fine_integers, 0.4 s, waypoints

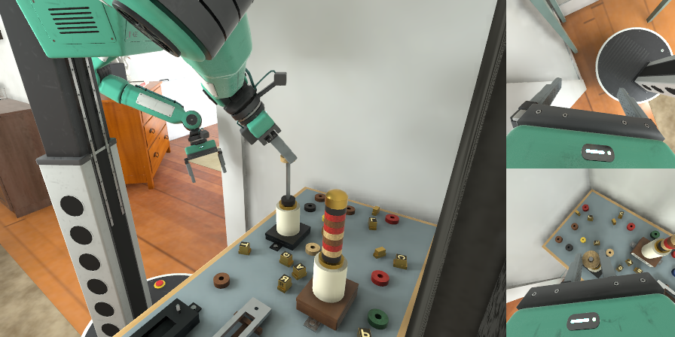R 456 -105 1006, 61 16 -78, 26 -97 0, 32. L 166 264 777, 29 -28 -92, -88 -46 -14, 110. Base. Camera 451 -747 1254, -11 91 -40, 99 10 -3
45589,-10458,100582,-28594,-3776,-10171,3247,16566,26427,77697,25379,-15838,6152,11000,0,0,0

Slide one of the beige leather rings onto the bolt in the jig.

45901,-10421,94784,-28565,-3769,-10231,0,16546,26413,77736,25379,-15840,6156,11000,-5,-2,6
